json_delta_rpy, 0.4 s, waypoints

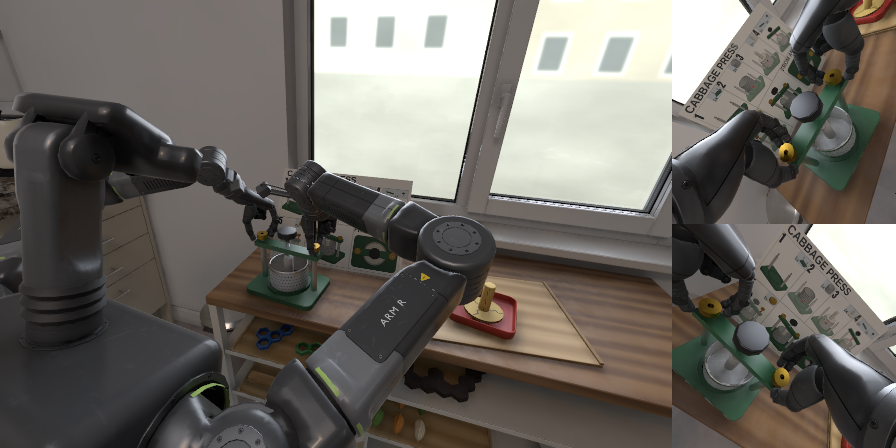R 584 -46 158, 0 0 -100, 98 21 0, 33, tips 14 22 125, 23 70 126, 6 71 125, -10 42 58, -22 41 52. L 586 111 157, 0 0 -100, -87 50 0, 34, tips 15 -21 125, 24 -70 126, 6 -70 126, -10 -42 59, -22 -41 53. Base. Camera -25 -341 539, 84 33 -43, 38 -93 3

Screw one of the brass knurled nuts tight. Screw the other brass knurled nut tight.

{"right": {"position": {"x": 0.6, "y": -1.2, "z": 0.3}, "rotation": {"roll": 0.5, "pitch": 0.2, "yaw": 48.0}, "grip": 0.37, "thumb": {"thumb_x": 0.1, "thumb_y": -0.5, "thumb_z": 0.0}, "index": {"index_x": 0.0, "index_y": 1.8, "index_z": 0.0}, "middle": {"middle_x": 0.0, "middle_y": 2.0, "middle_z": 0.0}, "ring": {"ring_x": 0.0, "ring_y": -1.4, "ring_z": 6.1}, "little": {"little_x": 1.1, "little_y": -1.9, "little_z": 5.3}}, "left": {"position": {"x": 0.6, "y": -1.6, "z": -0.2}, "rotation": {"roll": -0.3, "pitch": -0.2, "yaw": 48.4}, "grip": 0.37, "thumb": {"thumb_x": 0.0, "thumb_y": -0.7, "thumb_z": 0.0}, "index": {"index_x": 0.0, "index_y": -2.0, "index_z": 0.0}, "middle": {"middle_x": 0.0, "middle_y": -2.0, "middle_z": 0.0}, "ring": {"ring_x": 0.0, "ring_y": 1.8, "ring_z": 5.3}, "little": {"little_x": 0.5, "little_y": 1.4, "little_z": 2.4}}, "base": {"forward": 0.1, "left": 0.0, "turn_left": 0.0}}
